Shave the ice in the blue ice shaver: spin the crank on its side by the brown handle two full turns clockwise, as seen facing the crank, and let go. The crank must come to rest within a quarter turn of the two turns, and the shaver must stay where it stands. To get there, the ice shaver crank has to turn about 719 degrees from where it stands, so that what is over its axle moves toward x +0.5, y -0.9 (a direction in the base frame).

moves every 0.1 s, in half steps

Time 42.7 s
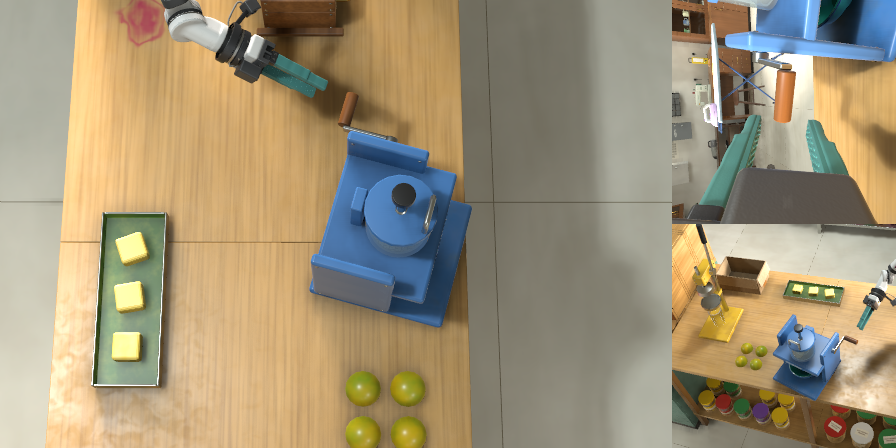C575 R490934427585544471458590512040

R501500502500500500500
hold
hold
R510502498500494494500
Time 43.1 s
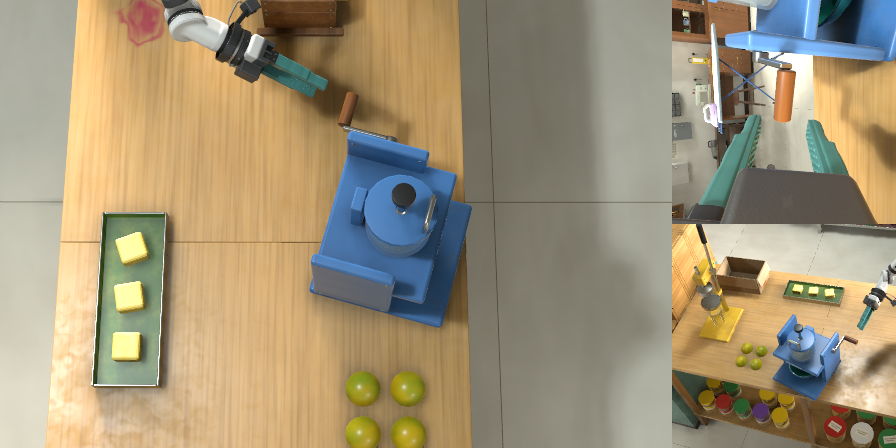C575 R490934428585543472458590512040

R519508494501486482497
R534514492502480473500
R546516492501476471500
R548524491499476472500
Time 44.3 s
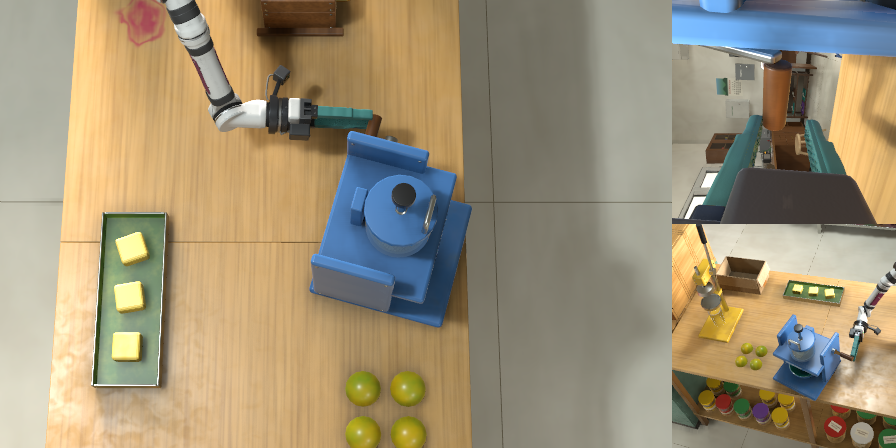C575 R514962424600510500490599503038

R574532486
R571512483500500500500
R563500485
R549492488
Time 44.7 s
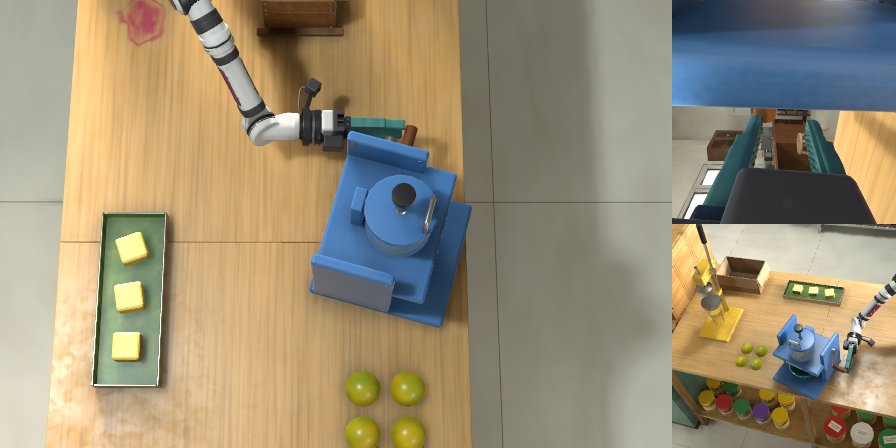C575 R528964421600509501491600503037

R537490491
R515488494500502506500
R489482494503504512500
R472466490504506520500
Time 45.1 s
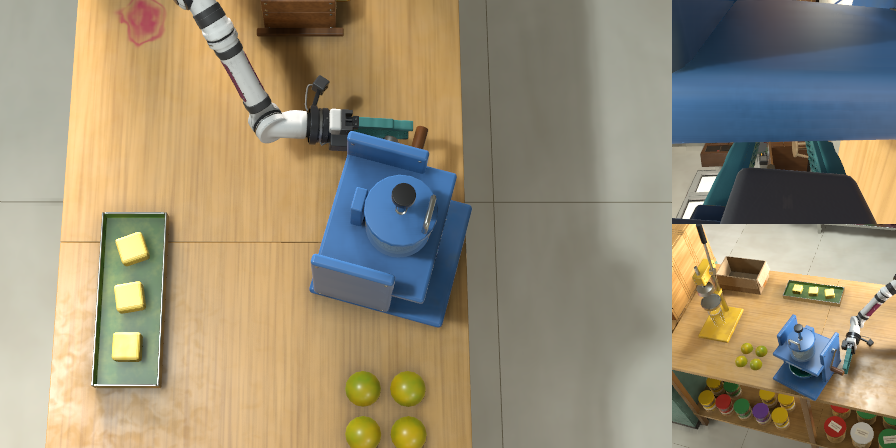C575 R529961420599515499485599504037

R467452488505508528500
R470442484506510534500
R476436480505514537497
R484438476505514537500
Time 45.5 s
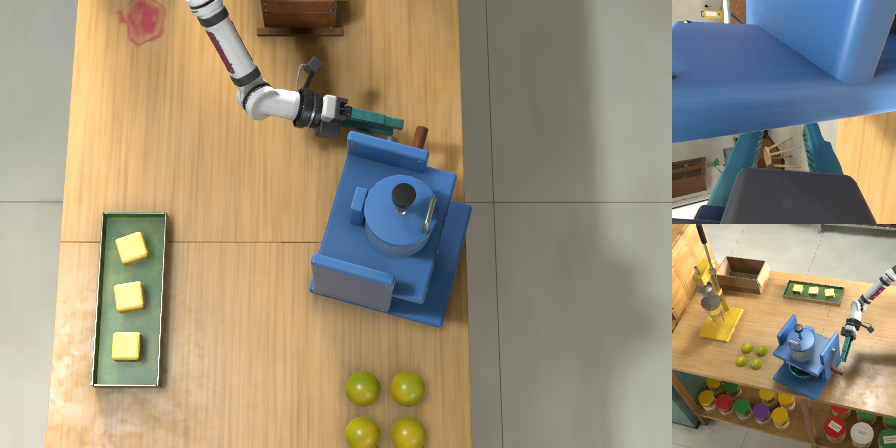C575 R523948416592539492462592510034

R488446477504512535500
R492458475501512534500
R495472472501512534500
R498488470501510528500
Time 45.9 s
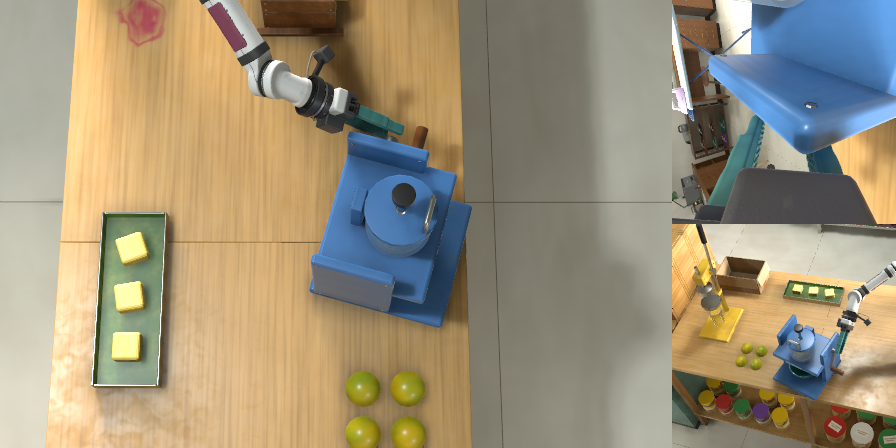C575 R521941410578560486442580516034

R500502474500508520500
R501504482498506512500
R501502493497504503500
hold
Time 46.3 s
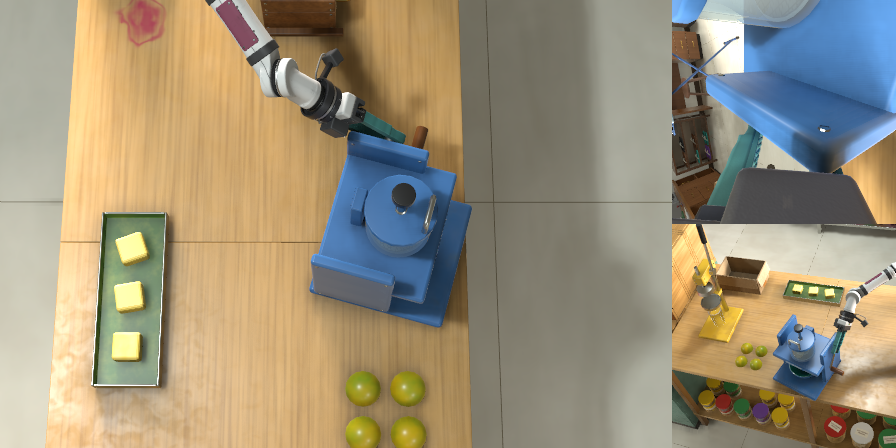C575 R522941407574565482437576517034

hold
R500500500500500500466
hold
hold
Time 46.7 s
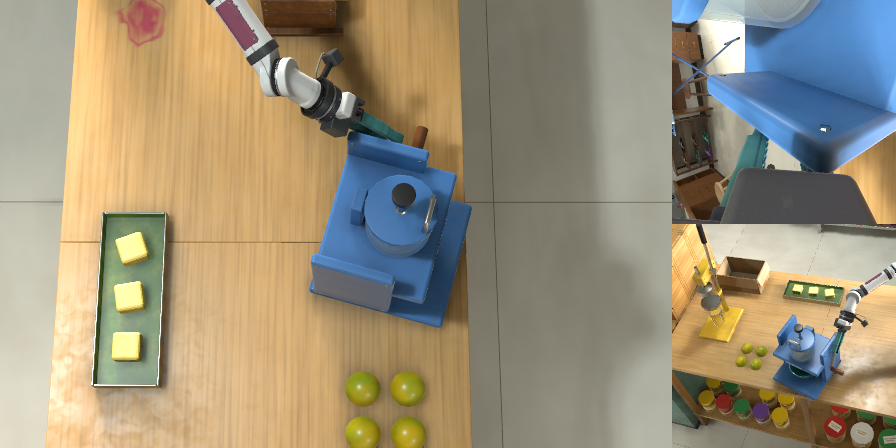C575 R522941407574565482437576517023

hold
hold
R500500500500500494500
R503500501496500486500
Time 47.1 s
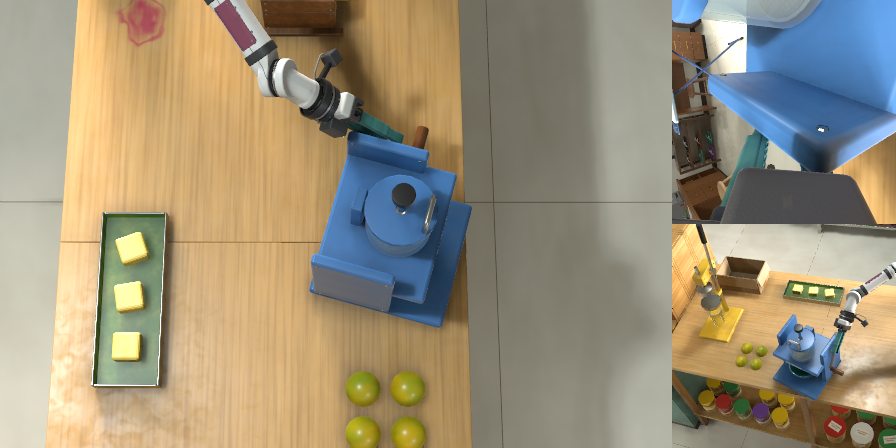C575 R522941407576563482440578516023

R503500501494500476500
R503498501492500471500
R501498502492500471500
R501498502492500471500
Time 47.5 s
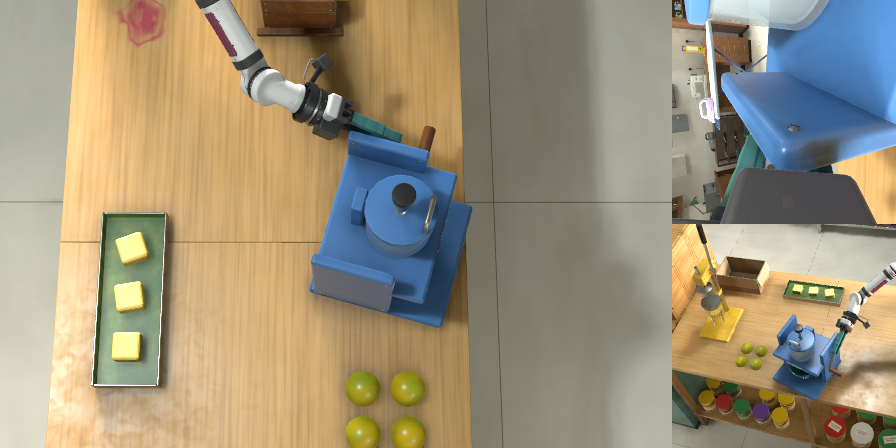C575 R522941407588543478458590511023

R501498502493500468500
R501498502493498468500
R501498502493498468500
R501498502493500468500
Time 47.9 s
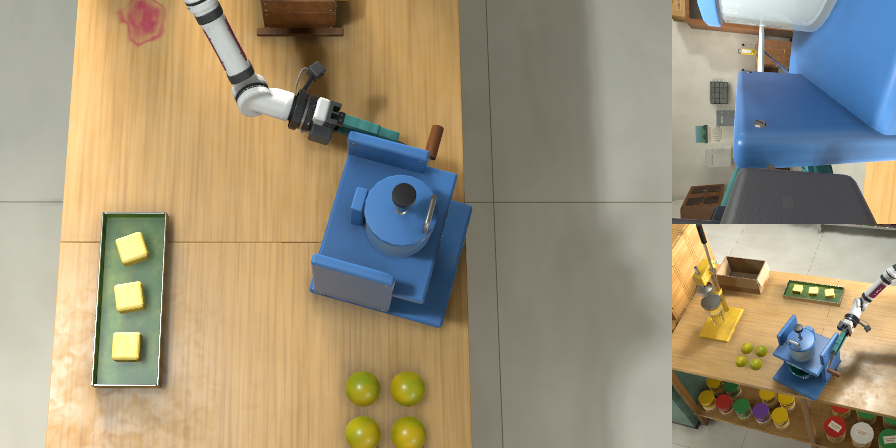C575 R522940407595518476482598504023

R501498502493500468500
R501498502493500468500
R501498502493500468500
R501496502493498468500
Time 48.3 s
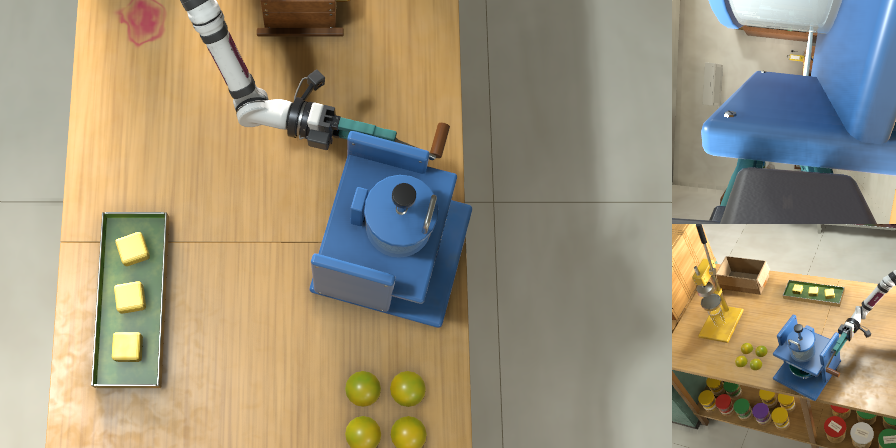C575 R522940407597493475507600497023

R500496500493498468500
R500496500492500466500
R500496500494500470500
R500496500496500476510
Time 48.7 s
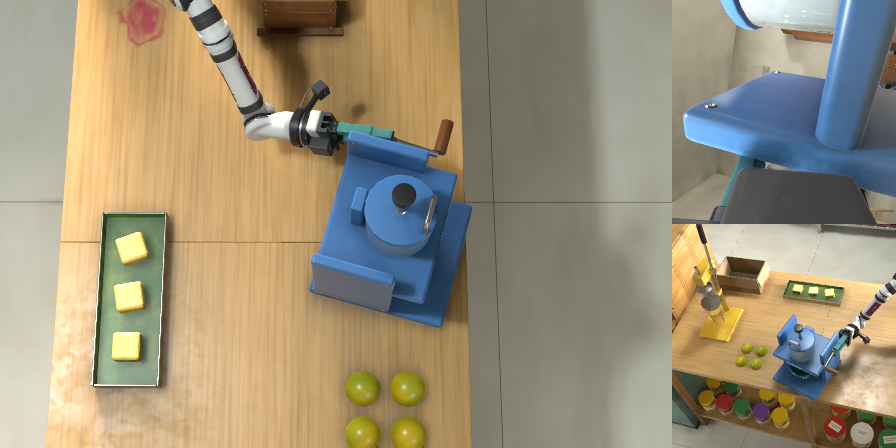C575 R522939407592470477529595491023

R498498501498500484508
R498498501499500492500
hold
hold
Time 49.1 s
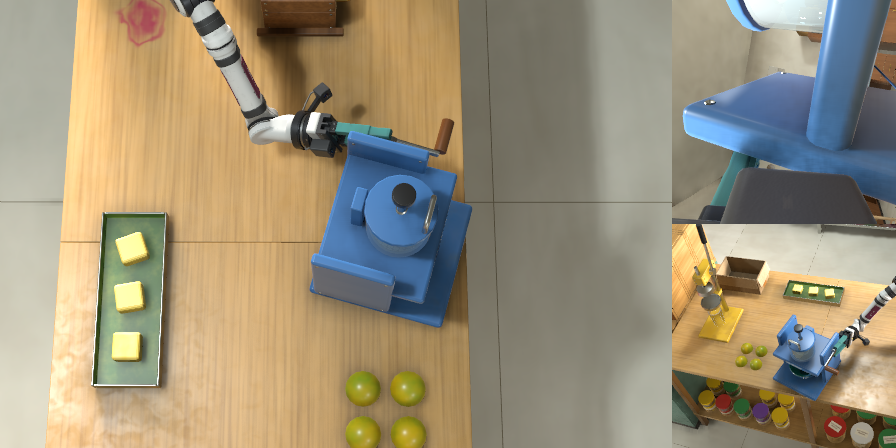C575 R522939407590464477535593490031

R502502499502498506500
R502502499504498516500
R502502499506500526500
R503502501509500531500
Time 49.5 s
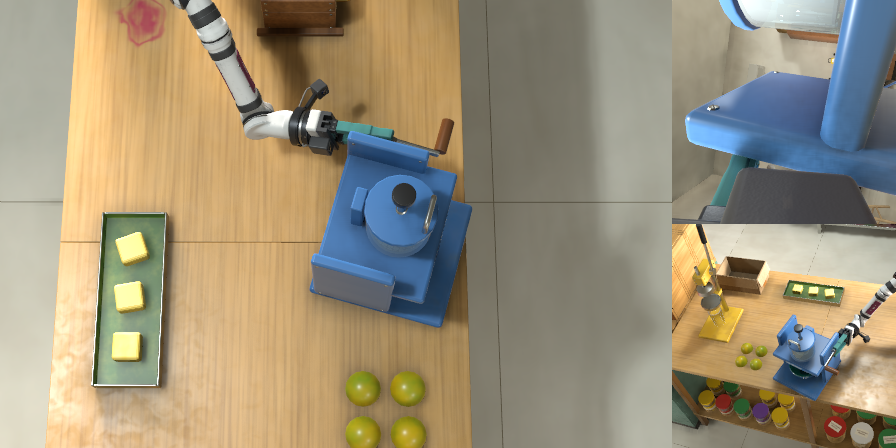C575 R522939407594477477522597494031

R501502502510500535500
R500502500509500537500
R500502500509500537500
R500504500510500535500
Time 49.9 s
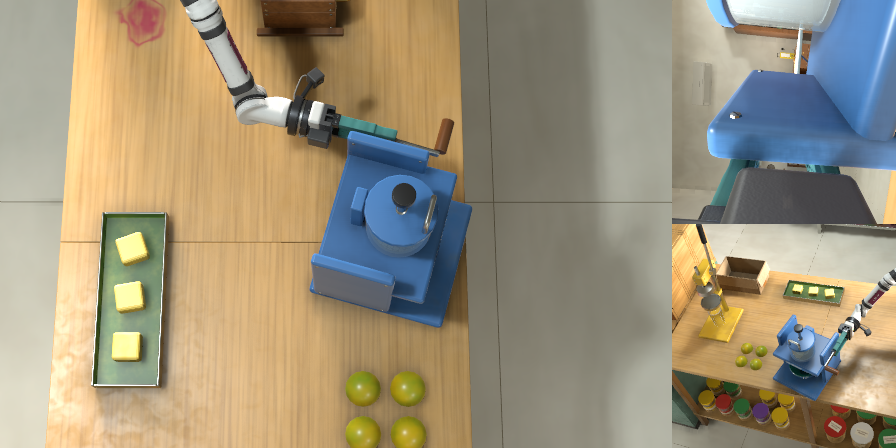C575 R522940407597504476496600501031

R500502500509500533500
R500502500508500529500
R499500498506500519500
hold
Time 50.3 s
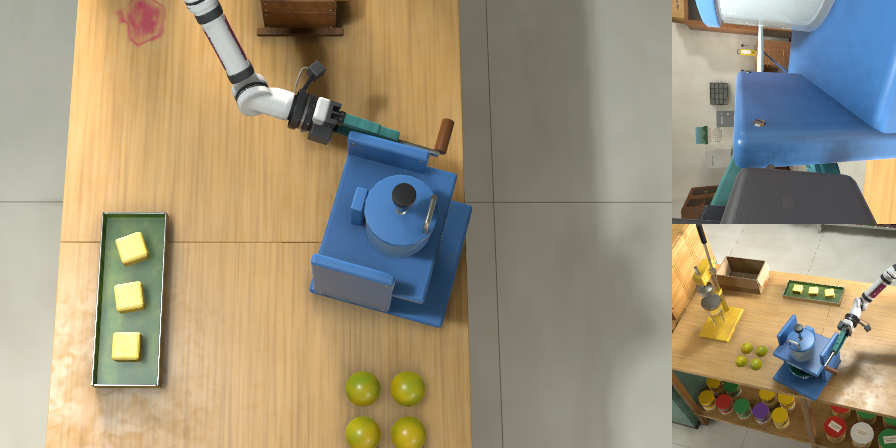C575 R522940407595522476479597506031

R500500500
hold
hold
R501502502501500508500
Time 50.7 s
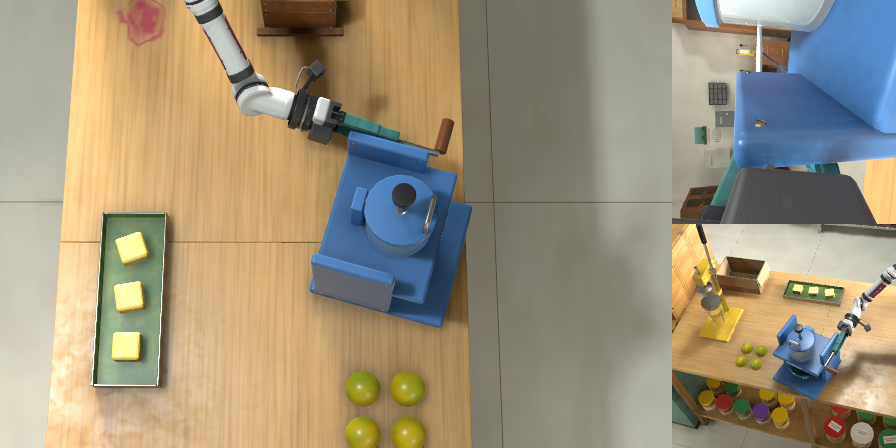C575 R522941407594523477478597507031

R503502501504500520500
R503502501507500527500
R500502500508500529500
R497502499507500521500
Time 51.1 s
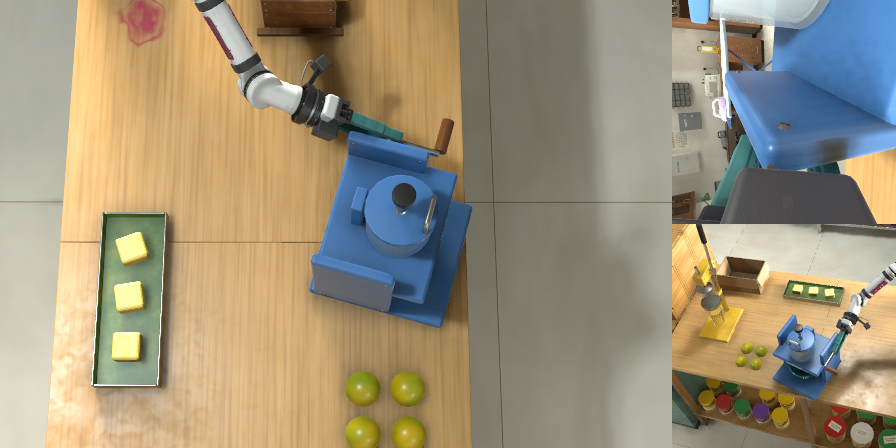C575 R522941407588542478460591511031

hold
hold
R500500500498500501469
hold
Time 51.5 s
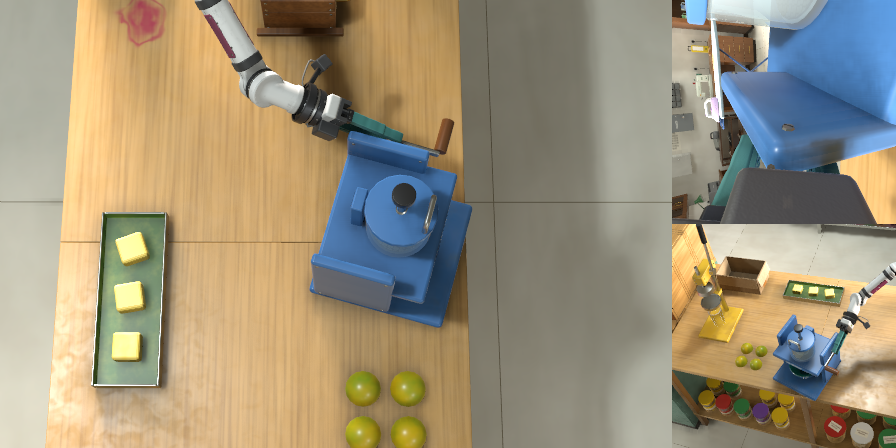C575 R522941407587543478458590511024

hold
hold
hold
R500502500500500494500
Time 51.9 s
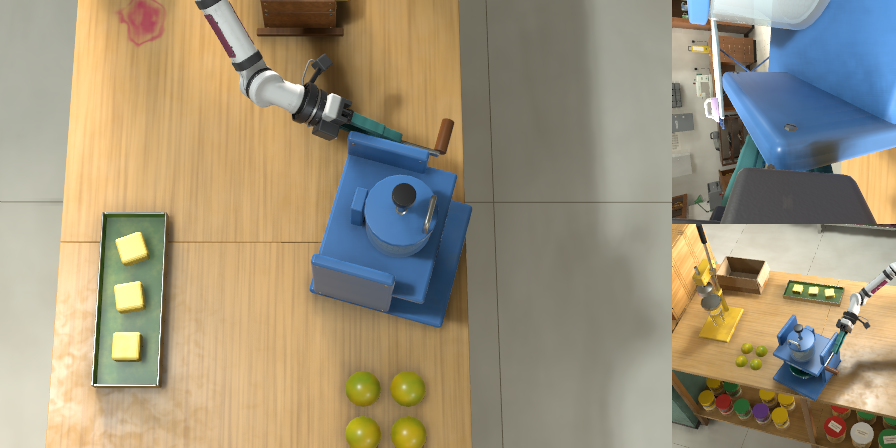C575 R522941407588543478459590511023

R500500500498500484500
R500500500494500476500
R500500500494500470500
R500500500492500466500
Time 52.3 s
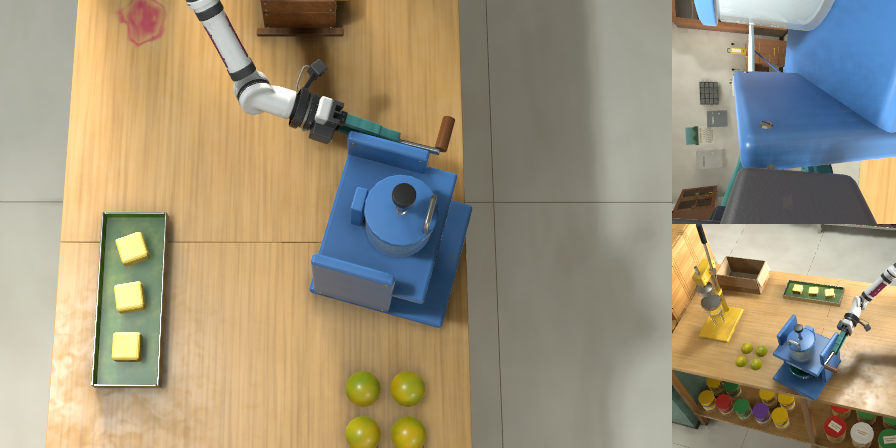C575 R522940407595523477478597506023

R500500500492500464500
R500500500492500464500
R500500500492500466500
R500500500491502467500
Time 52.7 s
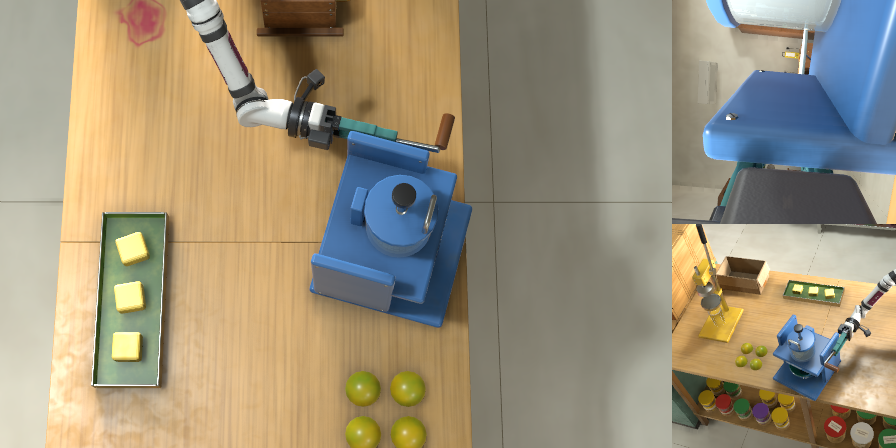C575 R522940407597495476505600499023

R497500499492502464500
R499500498492500464500
R499500498492500466500
R499500498493500468500
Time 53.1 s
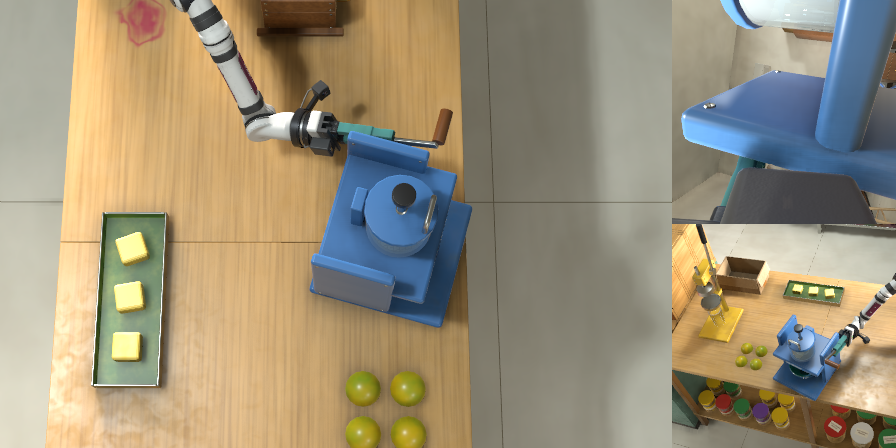C575 R522939407592468478531595491023

R499500498495500472500
R499502498497502482500
hold
hold
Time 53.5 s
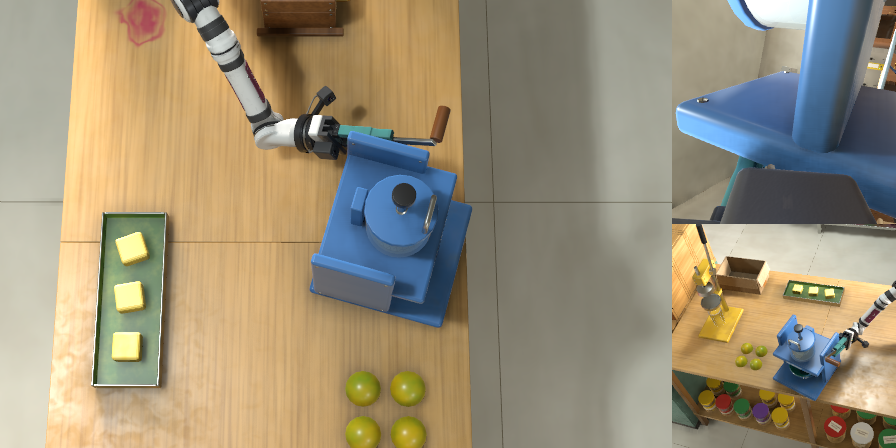C575 R522939407588458479541591489023

R499502498500500500510
R499502498500500500506
hold
hold
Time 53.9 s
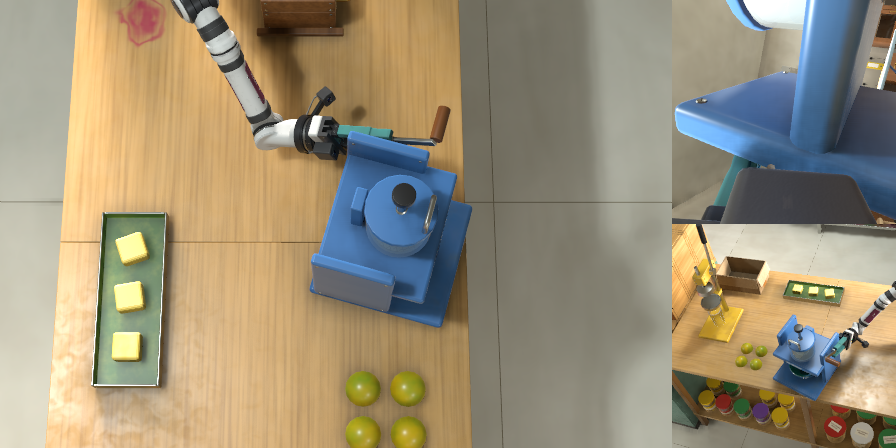C575 R522939407588458479541591489029

R500500500
R500500500504500509500
R500502500507500523500
R500502500509500531500
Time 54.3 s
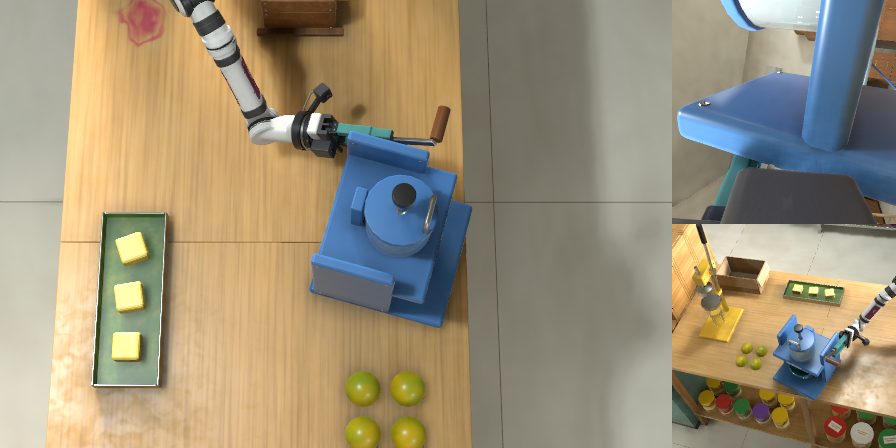C575 R522940407592468477531595492029

R500502500508500534500
R500500500506500526500
hold
hold
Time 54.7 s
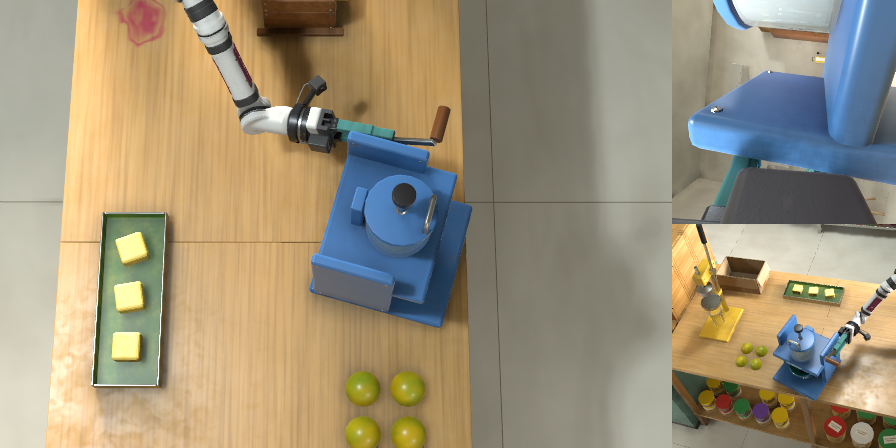C575 R522940407595482476517598496029

R500500500500500500471
hold
hold
hold
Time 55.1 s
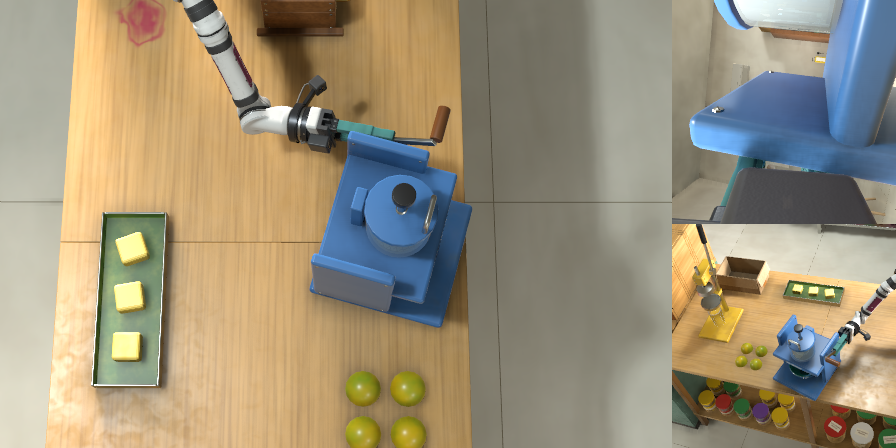C575 R522940407595482476517598495023

hold
R500502500496500491500
R500500500493500477500
R500500500491500467500
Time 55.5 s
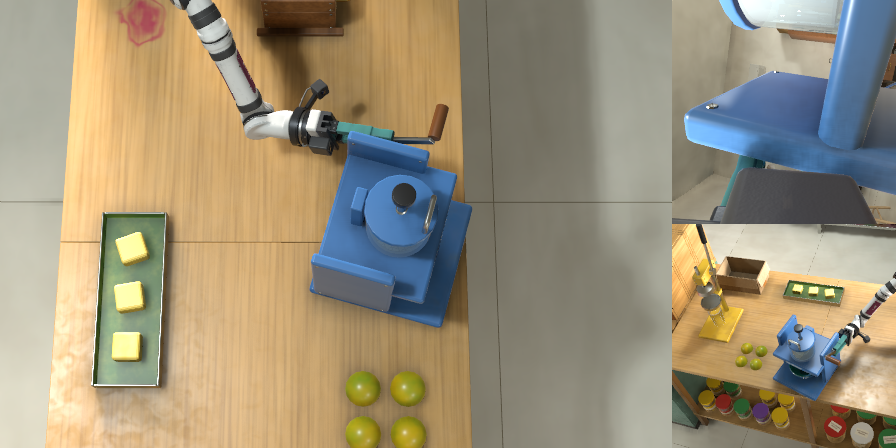C575 R522940407593470477528596492023

R500500500492500464500
R500500500495500472500
hold
hold
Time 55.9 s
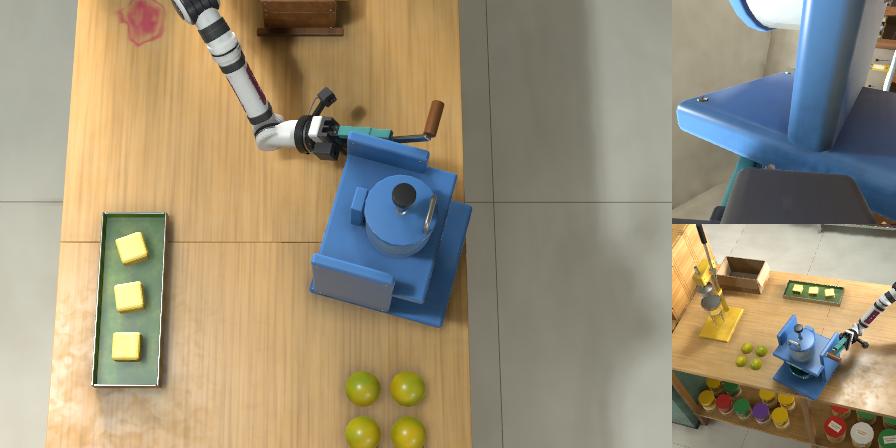C575 R522939407587455479543589488023

R500502500500500500517
hold
hold
hold
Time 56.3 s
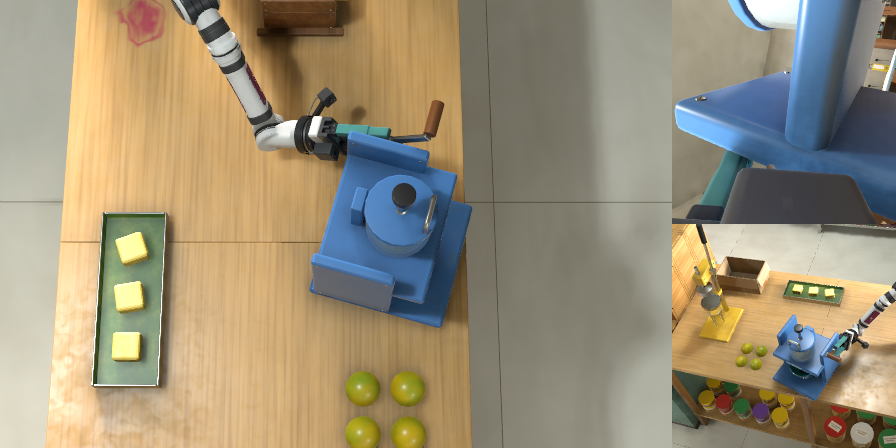C575 R522940407587455479543589488040

hold
R498502510500496506500
R497504525501492517500
R496494532502486525500
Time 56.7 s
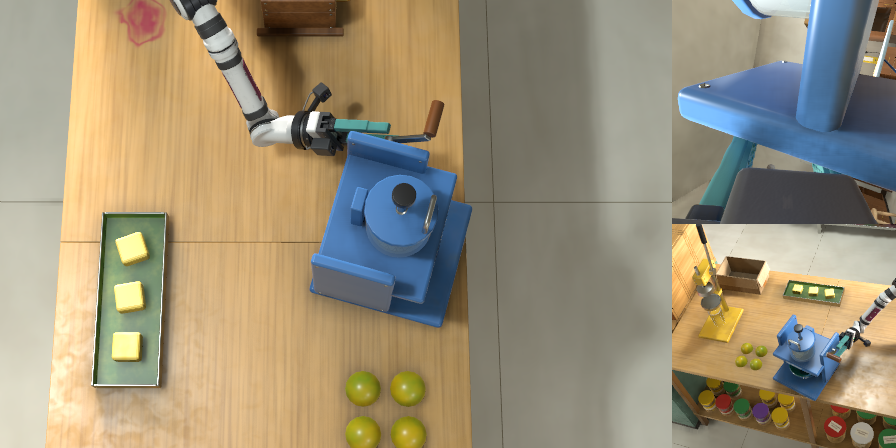C575 R522940411591463482536593490040

R492478532502480530500
R496462528503478533500
R506448519504480535500
R515444511506482534500
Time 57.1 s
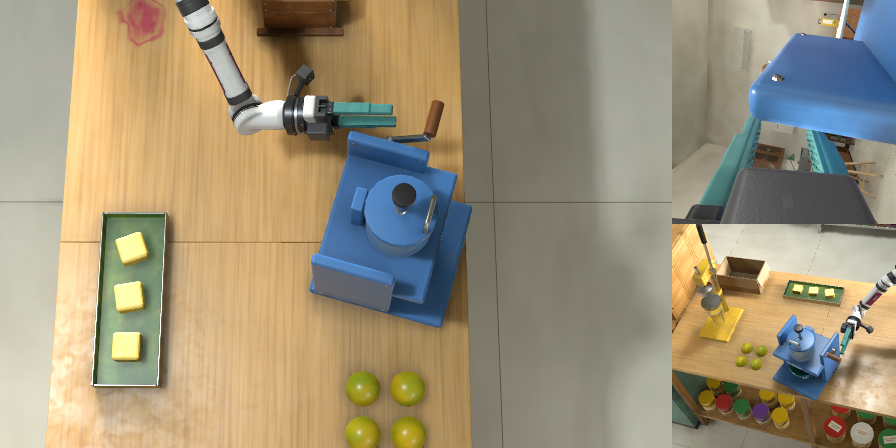C575 R522931416599486495514599497040

R519446505508486536500
R525456498509488537500
R531472491509490537500
R538488486509494531500
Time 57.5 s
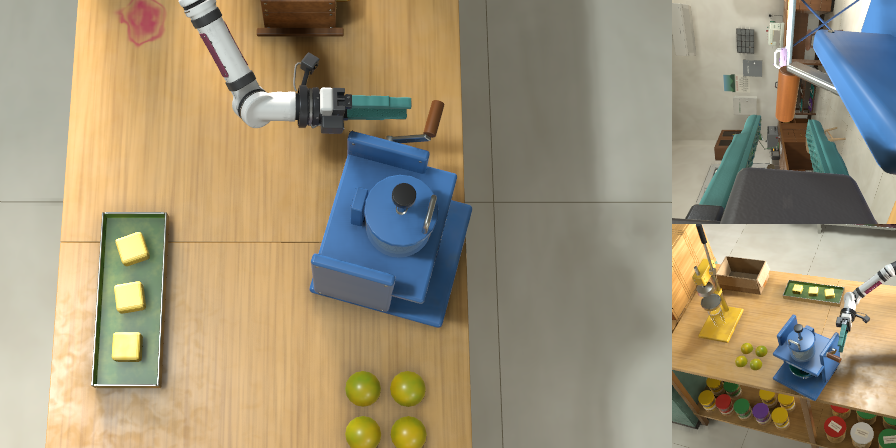C575 R528923414599513503487599504040

R547502483506498526500
R549510482505500517500
R542506482
R525494492499500498500
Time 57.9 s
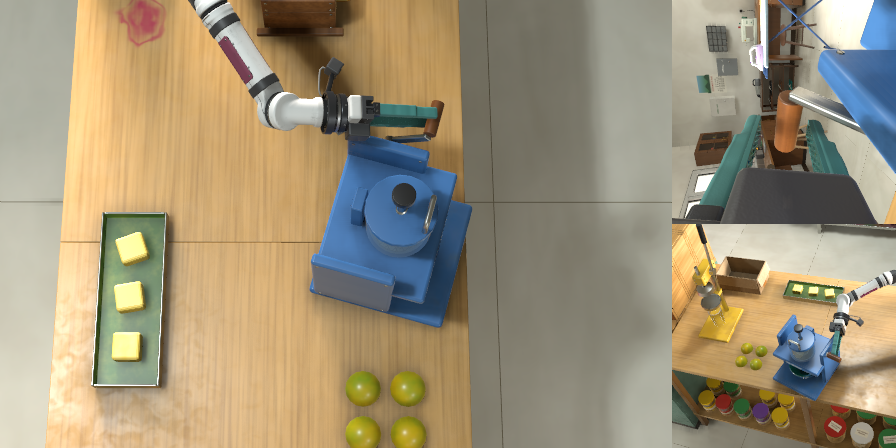C575 R537924411597523505476597506040

R504484498500500494500
R486478508500500494500
R472474516500498494497
R482486514
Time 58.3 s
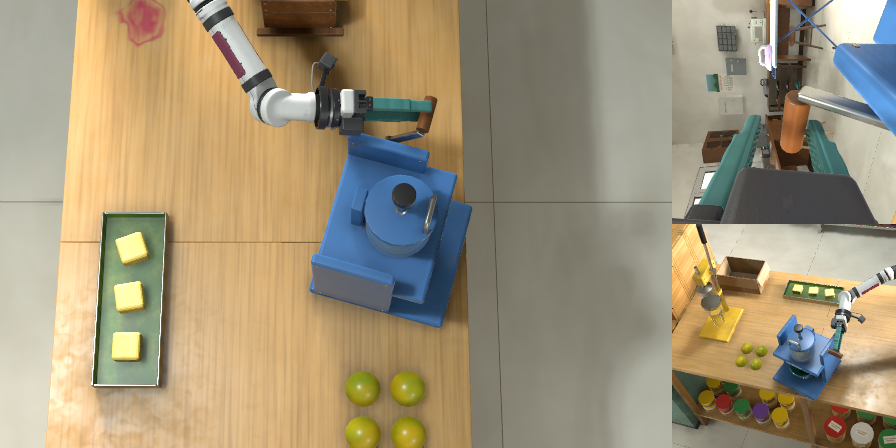C575 R533920413598519505480598506039

R506506504498496496500
R524516494498496496497
R528518490
R521512493
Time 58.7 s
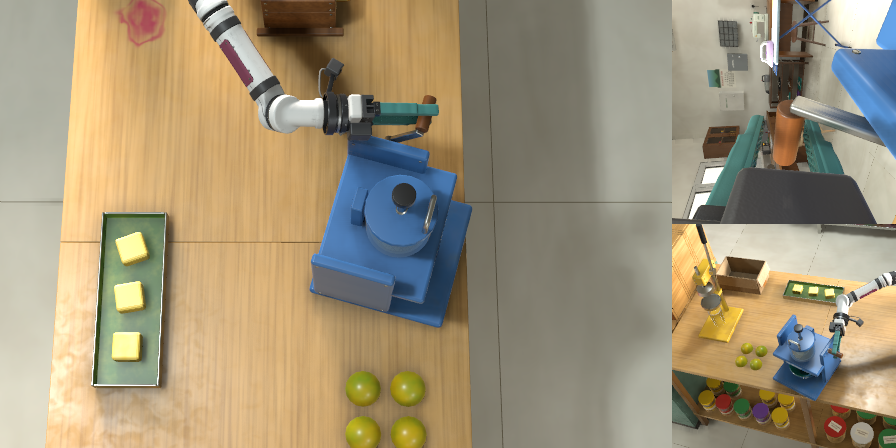C575 R538922412598518507481598505035

hold
hold
R499500498500500500497
R500500500500500500496
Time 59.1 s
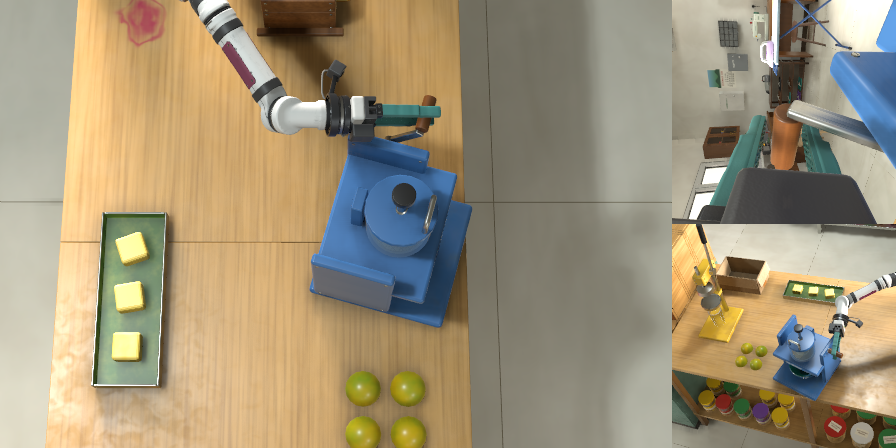C575 R538923411598518507482598505031

R500502500500500500497
hold
R500500500500500500497
hold
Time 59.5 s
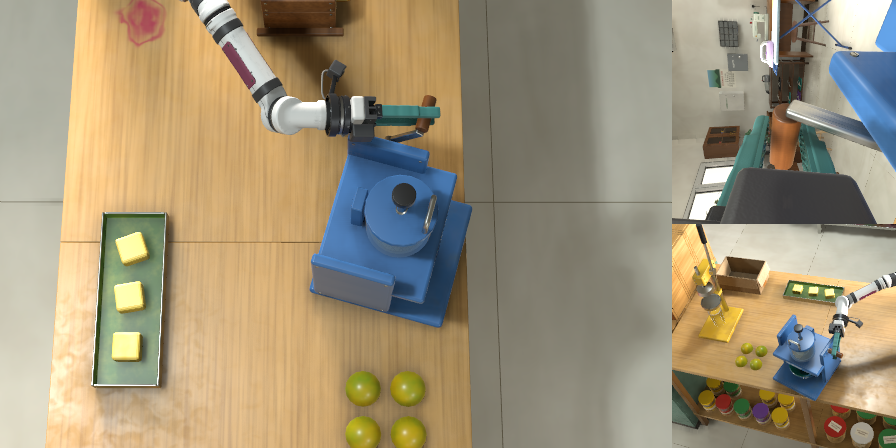C575 R538923411598518507482598505026

R500500500500500500497
hold
R500500500500500500497
hold
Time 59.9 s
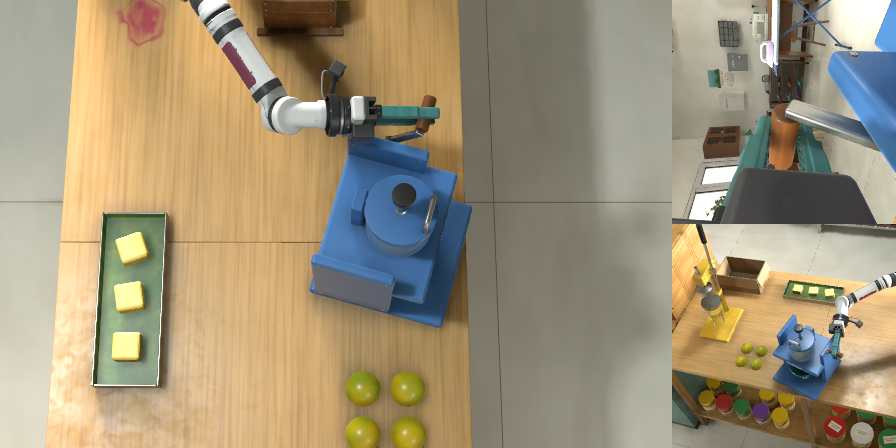C575 R538923411598518507481598505022

hold
hold
R478490505
R451484512
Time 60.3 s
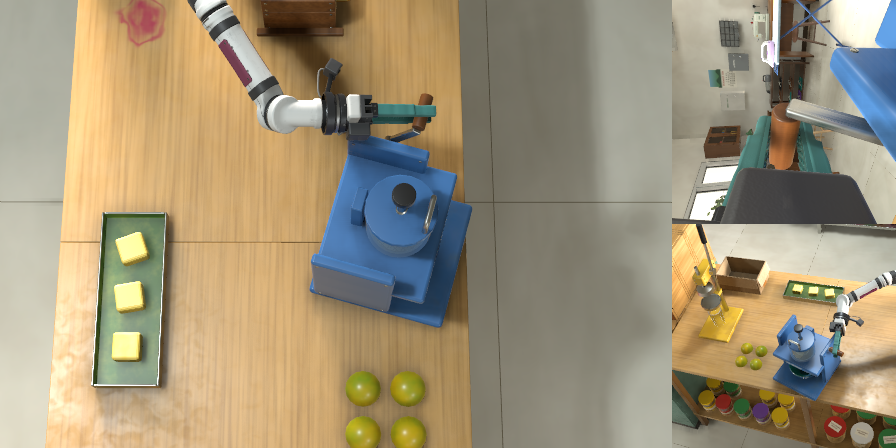C575 R535921412598518506482598505022

R422488520
R405498527500500500500
R400520526
R409540525502498504514
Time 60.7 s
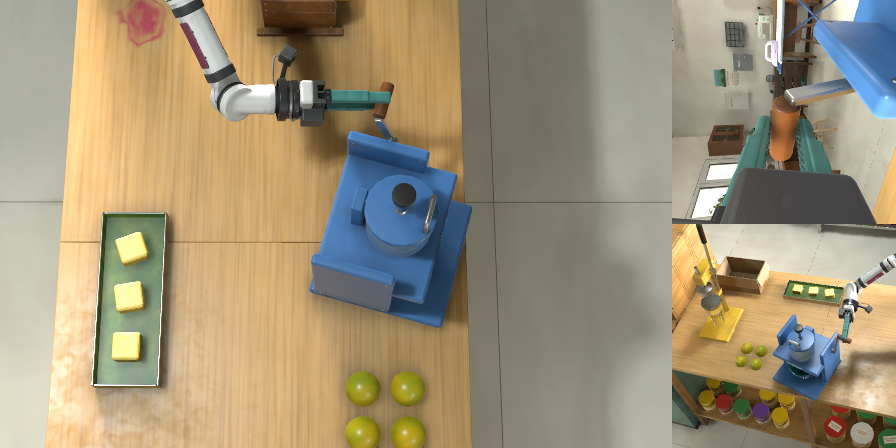C575 R516921418599516505484599504022

R424560521
R440576516502498504500
R454586515501500502500
R465592515500502500500
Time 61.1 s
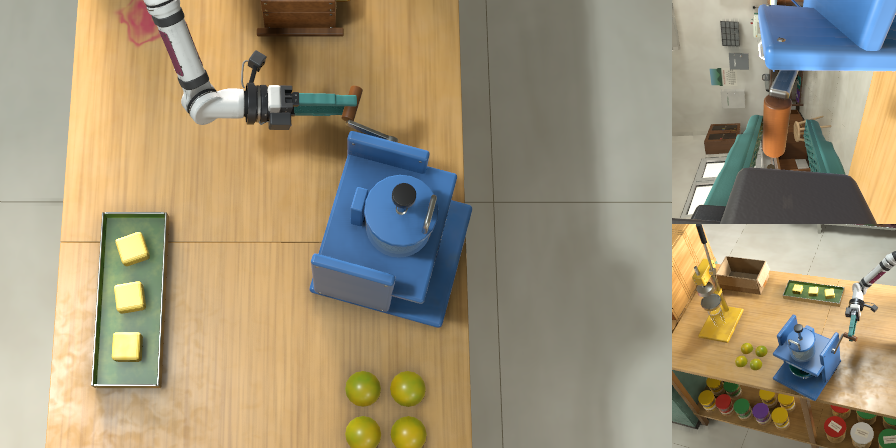C575 R503937421599516505484599505037

R487596516499504498500
R509594516498504496500
R527584513498502494500
R540572507498502494500
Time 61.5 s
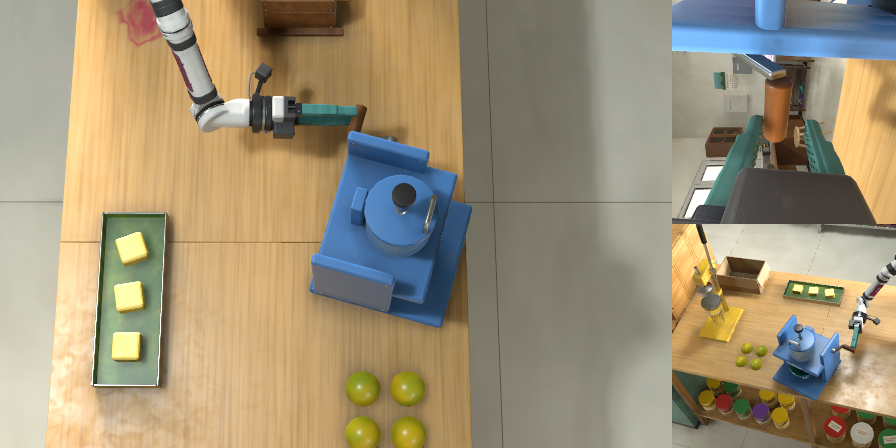C575 R506956424599512503488599504037

R554558504498504496500
R565548499499504498500
R571532494499502498500
R570520490
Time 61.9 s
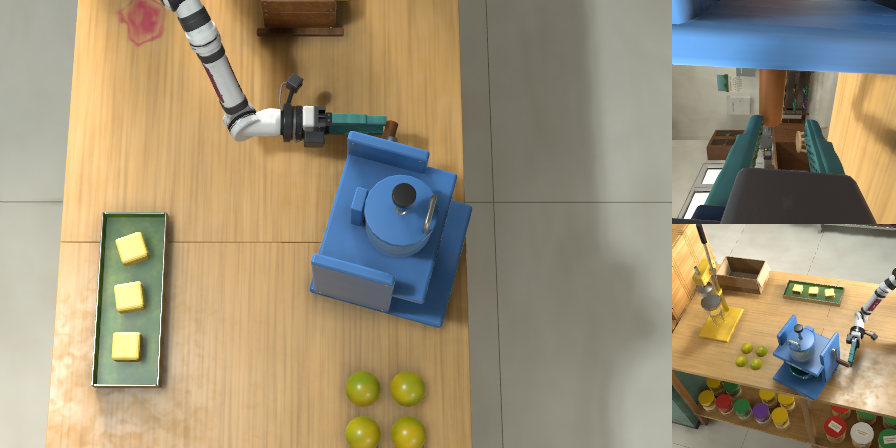C575 R520964423600509502491600503036

R563504489
R554494488500502500500
R541490489
R528488490
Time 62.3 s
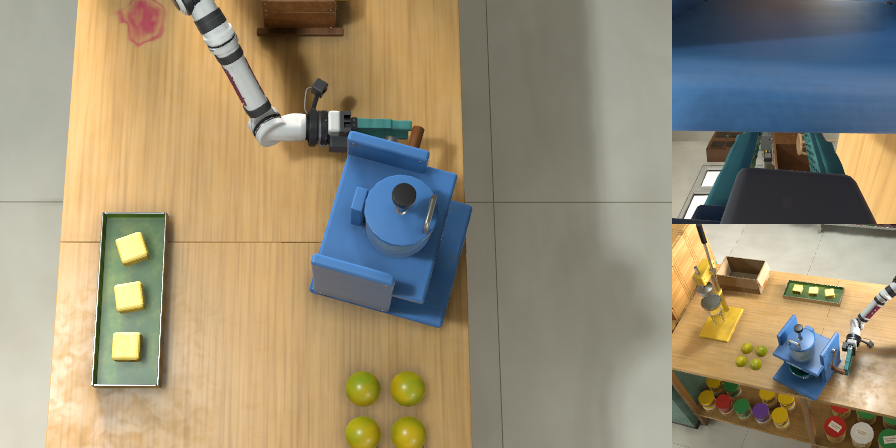C575 R530964421600509501491600503036

R506484493500502506500
R484476494502504514500
R472460490506508524500
R468448485507510532500
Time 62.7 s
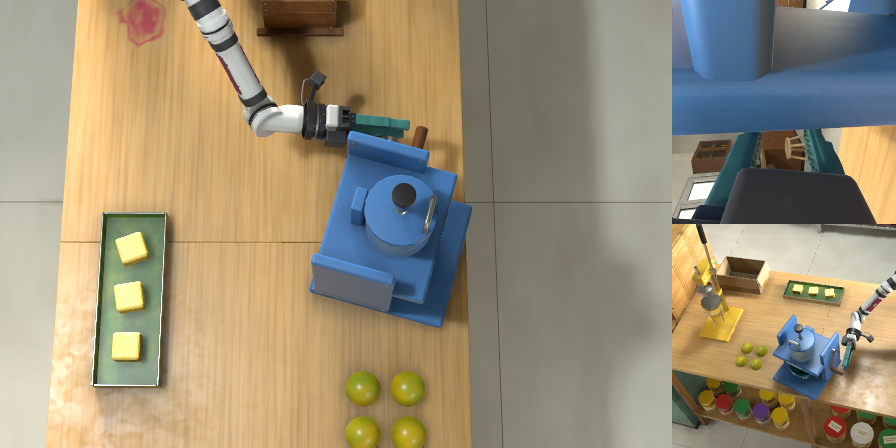C575 R527957419598522497478597506036

R473440481506512536500
R480436478505514537500
R486442478504512535500
R488450477502512536497
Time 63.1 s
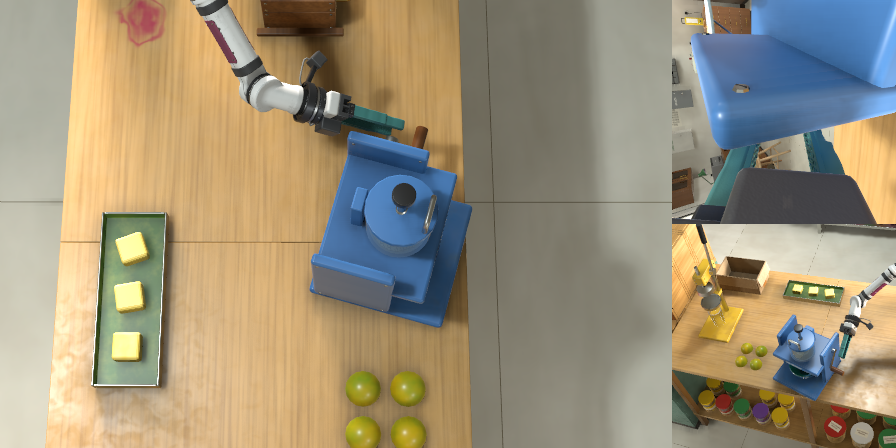C575 R523945414588547490454588513036

R493464473501512534497
R497478471502512530500
R500492474498510522500
R501502476498508516500
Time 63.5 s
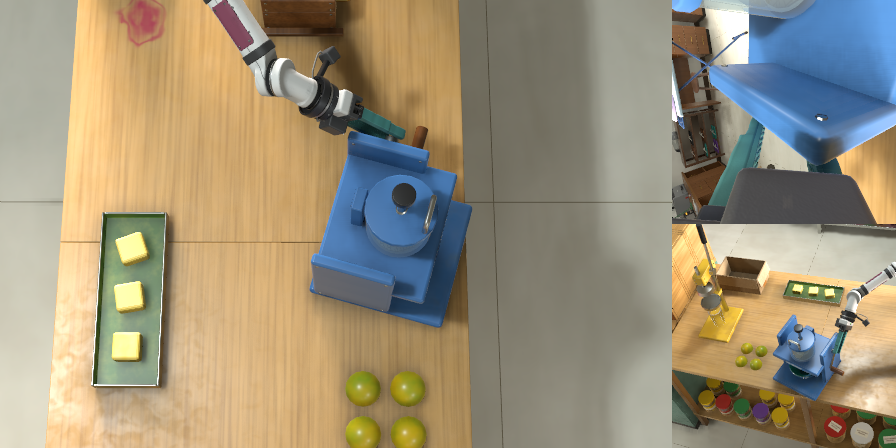C575 R522941408576563484439577517033

hold
R500502496499502503500
hold
hold
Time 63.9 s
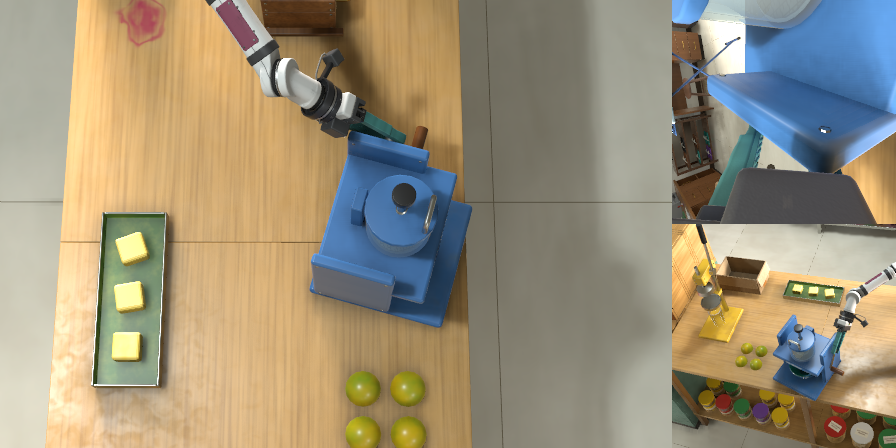C575 R522941407574565482437576517033

R500500500500500500467
hold
hold
hold
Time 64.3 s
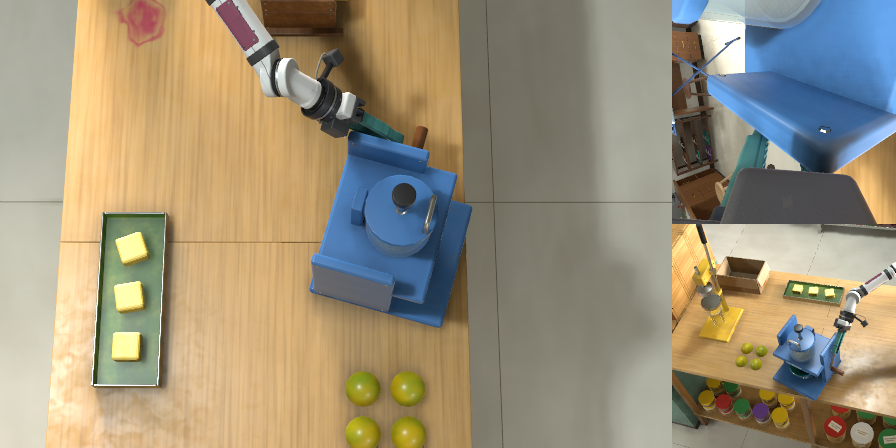C575 R522941407574565482437576517023

R501500502499500498500
R501500502498500490500
R503498501496500480500
R503498503493500473500
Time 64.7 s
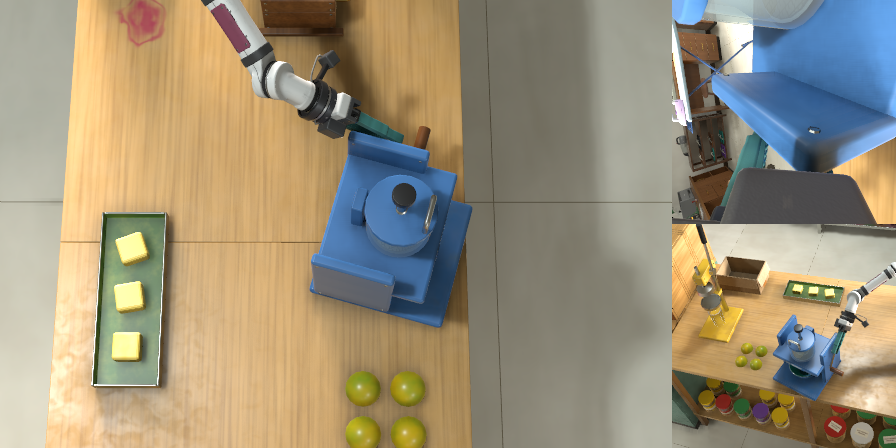C575 R522941407580556481446583515023

R503498503491500469500
R501498502492498466500
R501498502493498468500
R501498502493500468500
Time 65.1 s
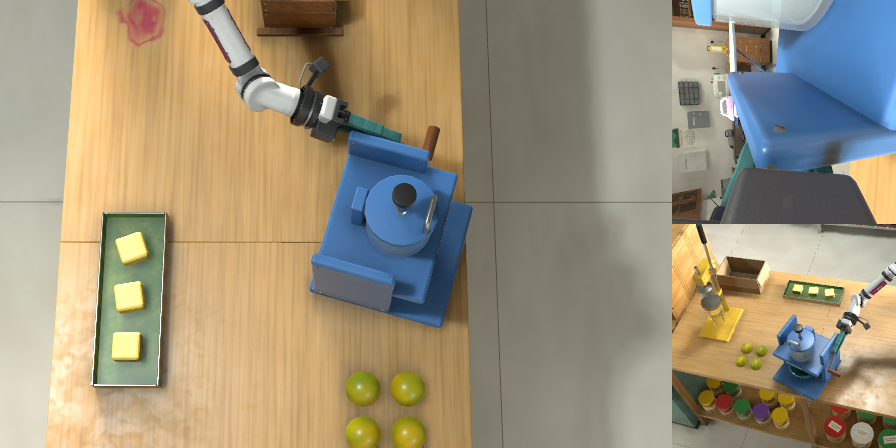C575 R522941407592533478468594508023

R501498502492500466500
R501498502492500466500
R503498501492500466500
R503498501492500466500
